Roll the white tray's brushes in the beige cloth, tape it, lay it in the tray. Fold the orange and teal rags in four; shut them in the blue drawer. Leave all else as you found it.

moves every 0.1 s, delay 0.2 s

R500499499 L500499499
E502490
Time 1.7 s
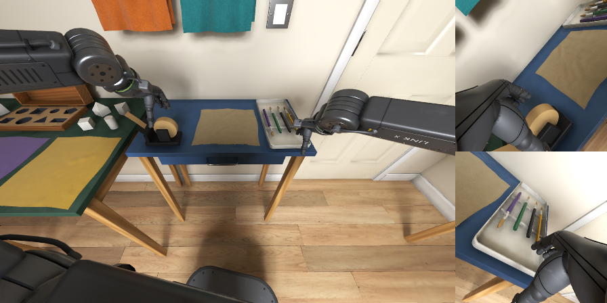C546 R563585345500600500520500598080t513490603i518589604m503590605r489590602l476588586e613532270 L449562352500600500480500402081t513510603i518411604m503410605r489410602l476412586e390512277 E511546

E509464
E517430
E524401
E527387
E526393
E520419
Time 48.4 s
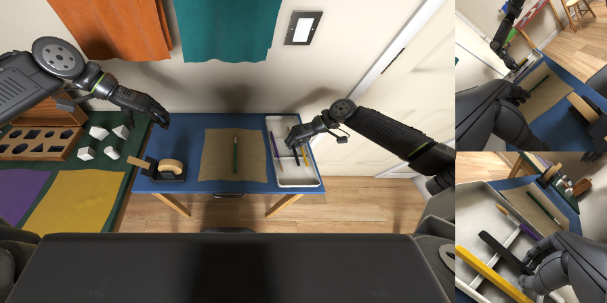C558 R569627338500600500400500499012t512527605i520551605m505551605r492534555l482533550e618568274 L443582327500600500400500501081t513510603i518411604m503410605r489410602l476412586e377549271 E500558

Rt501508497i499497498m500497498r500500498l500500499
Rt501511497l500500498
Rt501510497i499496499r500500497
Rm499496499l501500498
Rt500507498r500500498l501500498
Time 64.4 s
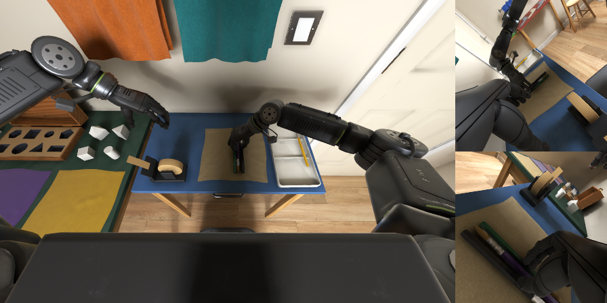C558 R512626336500600500400500493018t513524605i520554605m506554606r492535548l482535543e595575297 L444582327500600500400500501081t513510603i518411604m503410605r489410602l476412586e378549271 E500558

R504483499r500500502
R512477499r500500502l500499503
R523477499i500501500l500499502
R536482500r500500502l500500501
R544488501500500499500l500500501e525487484
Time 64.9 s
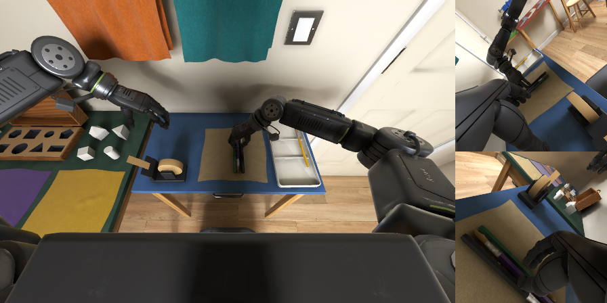C558 R514620336500600500400500493017t513524605i520554605m506555605r492534553l482533549e598572296 L444582327500600500400500501081t513510603i518411604m503410605r489410602l476412586e378549271 E500558

R549495501500500497500r500500502
R550498501500501496500
R550499500500502494500
R550499500500503493500
R550499501500503492500
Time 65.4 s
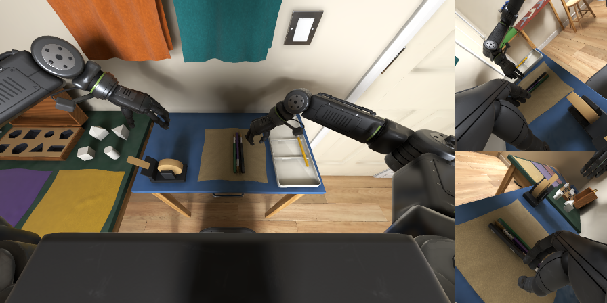C558 R533617337503600500400503494018t513524605i520555605m506555605r492534555l482533550e609567288 L443582327500600500400500501081t513510603i518411604m503410605r489410602l476412586e377549271 E500558

R549500501500503492500
R549500501500503492500
R549500501500502493500
R550501500500502495500
R547503500500501497500e512491484
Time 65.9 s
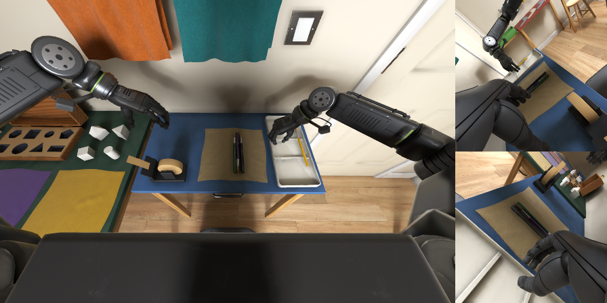C558 R555617337514599500401514498018t513524605i520555605m506555605r492534555l482533550e616563280 L443582327500600500400500501081t513510603i518411604m503410605r489410602l476412586e377549271 E500558

R541508500
R532512500
R522513500
R514509499
R507504499
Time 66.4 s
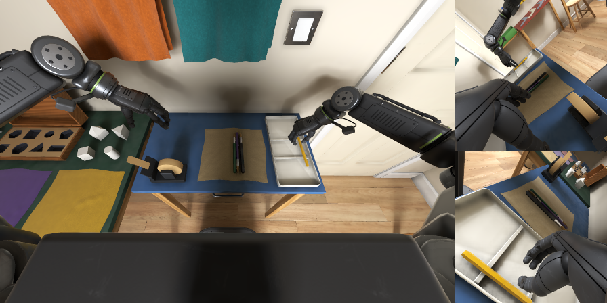C558 R573620338517599500401517499018t513524605i520555605m506555605r492534555l482533550e620561274 L443582327500600500400500501081t513510603i518411604m503410605r489410602l476412586e377549271 E500558

hold
R500500499
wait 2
R500501499
R500503499
R500505499
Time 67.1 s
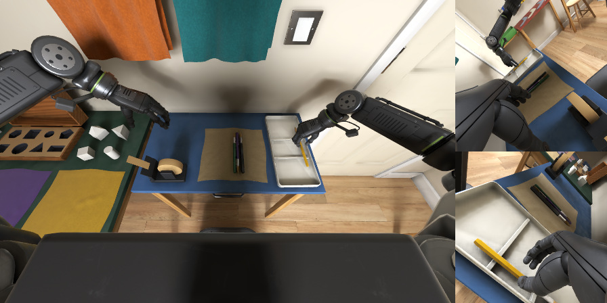C558 R576621338517599500401517499018t513524605i520555605m506555605r492534555l482533550e620562274 L443582327500600500400500501081t513510603i518411604m503410605r489410602l476412586e377549271 E500558

R500506499
R500507499
R499508499
R499508499
R499507500
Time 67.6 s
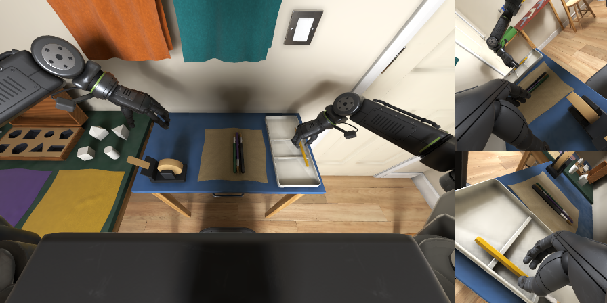C558 R576624337517599500401517499018t513524605i520555605m506555605r492534555l482533550e619563274 L443582327500600500400500501081t513510603i518411604m503410605r489410602l476412586e377549271 E500558

R500505500
R500503499
hold
hold
hold
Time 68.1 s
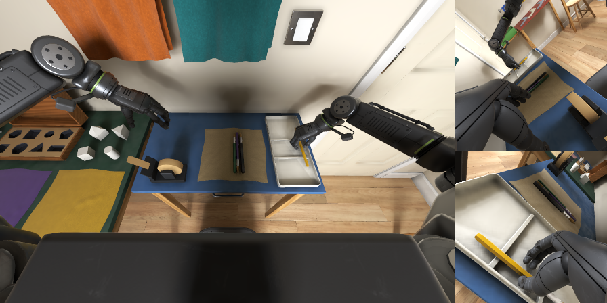C558 R575627338517599500401517499018t513524605i520555605m506555605r492534555l482533550e619564274 L443582327500600500400500501081t513510603i518411604m503410605r489410602l476412586e377549271 E500558

Rt500503500i500498500m500498500
Rt500505500i500495500m500496500
Rt500505500m500496500
Rt500505500i500495500m500496500
Rt500505500i500495500m500496500
Rt500502500i500495500m500495500
